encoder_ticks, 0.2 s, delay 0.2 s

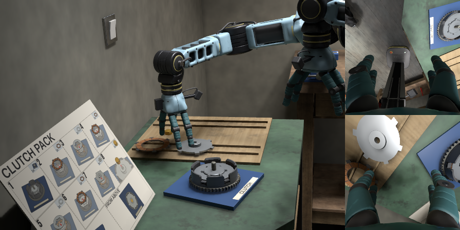R joints 42 76 -43 86 -99 90 118, 449 -498 90, 0 1 -100, 40 92 1, 112, tips 19 -66 131, 19 66 132, -19 66 131, -19 -66 132. L joints 99 2 -81 84 -82 100 -6, 404 -77 250, 0 0 -100, 0 -100 0, 112, tips 19 66 131, 19 -66 131, -19 -66 131, -19 66 131. Torso joints 738. Base. Camera 1408 483 628, -66 -68 -33, -70 71 -8
2530,2918,1562,3025,916,3066,3394,112,19,-66,131,19,66,132,-19,66,131,-19,-66,132,3176,2074,1126,3009,1119,3186,1976,112,19,66,131,19,-66,131,-19,-66,131,-19,66,131,738,0,0,2048

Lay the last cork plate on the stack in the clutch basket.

2503,2937,1565,2816,937,3016,3291,112,19,-66,131,19,66,132,-19,66,131,-19,-67,132,3176,2074,1125,3009,1119,3186,1975,112,19,66,131,19,-66,131,-19,-66,131,-19,66,131,738,0,0,2048
